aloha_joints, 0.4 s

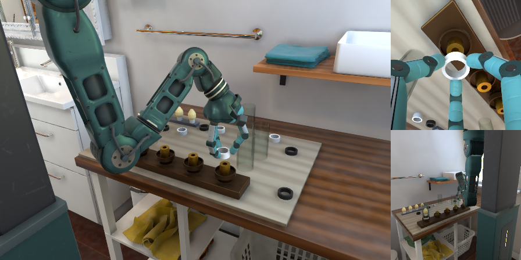R joints 21 2 131 -26 -100 -150, 355 -158 127, 0 0 -100, -45 90 0, 33, tips 0 -25 152, 21 12 152, -22 12 152. Torso joints 730. Base. Camera -256 -492 528, 74 51 -44, 55 -84 -4
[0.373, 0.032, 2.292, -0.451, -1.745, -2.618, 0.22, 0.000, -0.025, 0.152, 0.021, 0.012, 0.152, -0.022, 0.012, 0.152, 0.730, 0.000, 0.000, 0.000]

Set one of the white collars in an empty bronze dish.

[0.407, 0.003, 2.259, -0.437, -1.682, -2.607, 0.12, 0.000, -0.017, 0.149, 0.011, 0.006, 0.148, -0.012, 0.006, 0.147, 0.730, 0.000, 0.000, 0.000]
